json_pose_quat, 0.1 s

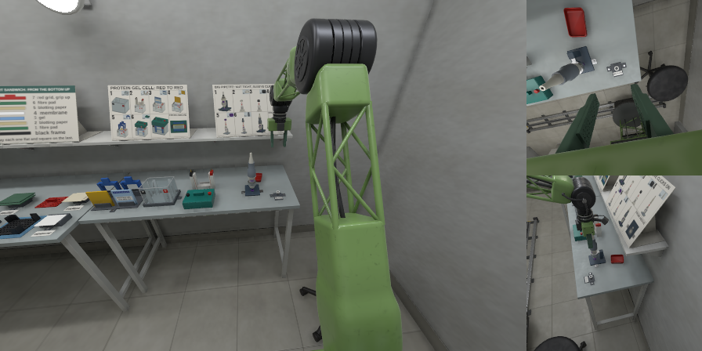R 882 16 1106, 0 0 -100, 2 -100 0, 54. Base. Camera 30 185 1447, 85 -9 -52, -11 -99 0
{"arm": {"position": [0.882, 0.016, 1.106], "rotation": [0.002, 1.000, 0.009, -0.001], "gripper": 0.054}, "base": [0.000, 0.000, 0.000]}

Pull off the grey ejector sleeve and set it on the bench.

{"arm": {"position": [0.882, 0.015, 1.106]}, "base": [0.000, 0.053, 0.000]}
